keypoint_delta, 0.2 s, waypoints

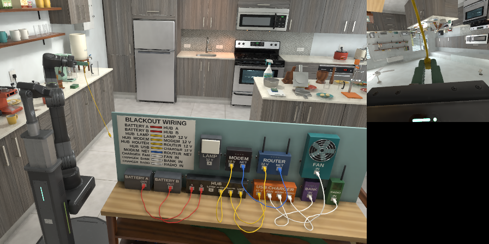R -649 392 1862, 87 18 46, -46 0 89, 12. Base. Camera 983, 1 40 92, 100 -2 0

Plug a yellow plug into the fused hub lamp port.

R500499500494501510505501489 B475500499
